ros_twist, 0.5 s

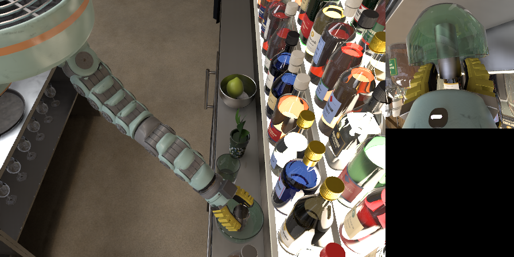R 378 -571 1340, 26 -78 -56, 95 32 0, 50. Camera 66 -739 2117, 40 46 -79, 76 -65 1

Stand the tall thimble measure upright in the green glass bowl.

twist: {linear: {x: -0.047, y: 0.100, z: 0.096}, angular: {x: 0.00, y: 0.00, z: 0.01}}
gripper: {position: 0.058}
